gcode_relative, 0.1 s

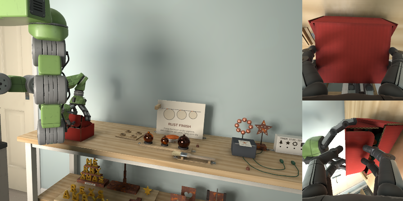R 492 2 144, 89 13 -44, -43 -7 -90, 46, tips 19 -30 147, 18 32 147, -18 30 147, -18 -30 146. L 553 21 113, -23 0 -97, -2 -100 0, 126, tips 19 88 137, 18 -88 137, -18 -90 135, -18 91 135. Base. Camera -642 -819 477, 95 28 -16, 29 -96 5

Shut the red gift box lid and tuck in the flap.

T1 G91 G1 X-0.3 Y-0.5 Z-5.9 A0.0 B0.0 C0.0 S47.2
T2 G91 G1 X-1.6 Y-0.2 Z-3.0 A-0.4 B-2.1 C0.2 S126.1
